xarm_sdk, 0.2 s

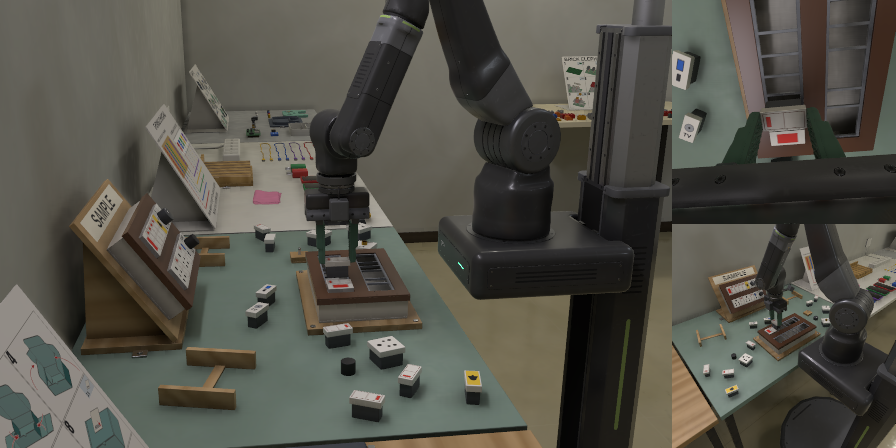R 400 47 108, 0 0 -100, -100 0 0, 44. Base. Camera 551 1292 544, -11 -95 -29, -99 12 -1
arm.set_servo_cartesian([400.1, 46.5, 107.8, 179.9, 0.0, -90.2])
arm.set_gripper_position(339)
base.move(0.0, 0.0, 0.0)

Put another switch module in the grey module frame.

arm.set_servo_cartesian([399.9, 47.7, 107.6, 179.9, 0.0, -90.2])
arm.set_gripper_position(264)
base.move(-0.2, -0.1, 0.0)
